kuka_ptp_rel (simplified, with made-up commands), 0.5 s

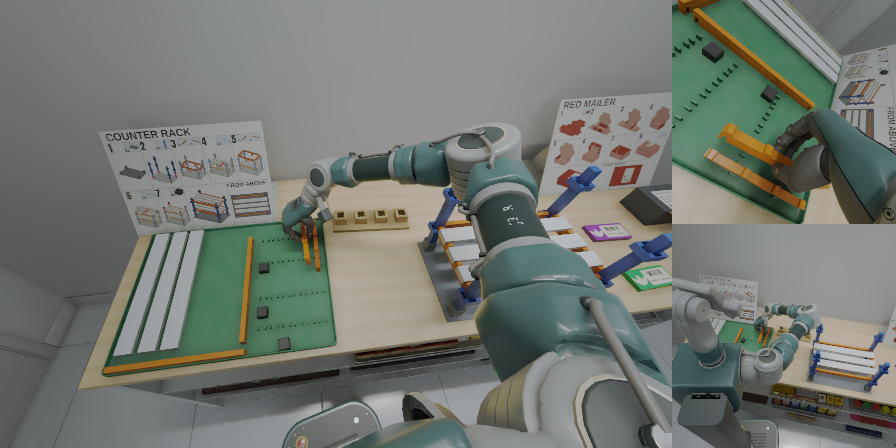R joints 83 34 -113 77 114 -41 -49, 570 -81 920, -4 -14 -99, 20 97 -15, 7, tips 14 35 124, 25 56 125, 6 57 125, -10 43 56, -22 41 51. Torso joints 821. Base. Head -19 52. Camera 126 -28 1536, 58 -20 -79, -32 -95 0

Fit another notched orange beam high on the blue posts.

PTP_REL {A1 9.58, A2 11.82, A3 -4.94, A4 15.06, A5 -8.49, A6 3.92, A7 20.86}
GRIP(0.0)
